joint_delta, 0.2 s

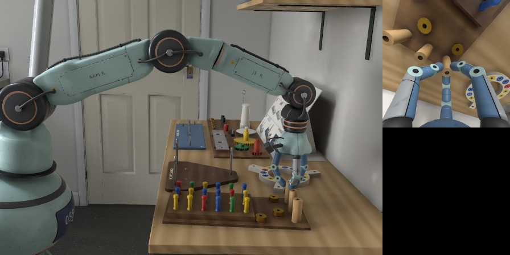R joints -3 54 50 0 67 -87, 651 30 66, 0 0 -100, 0 100 0, 17, tips 0 -15 146, 15 9 147, -15 8 147. Torso joints 243. Base. Camera 350 -990 485, 2 97 -25, 100 -2 2

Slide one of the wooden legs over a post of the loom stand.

R498477507500515502484t500512494i484491491m516491491 B500500500
